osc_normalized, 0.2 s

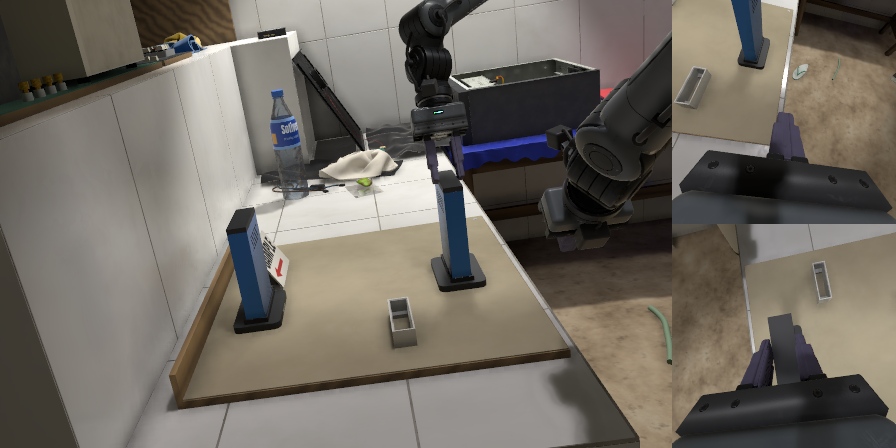R 431 -254 214, 0 50 -86, 100 0 0, 34. L 316 26 179, -1 -73 -68, -100 1 0, 2. Base. Camera 578 836 529, 5 -94 -33, -99 0 -16

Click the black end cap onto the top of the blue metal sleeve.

[-0.002, -0.031, 0.056, 0.000, 0.000, 0.000, -0.48, 0.000, 0.000, 0.000, 0.000, 0.000, 0.000, 0.11, 0.000, 0.000, 0.000]
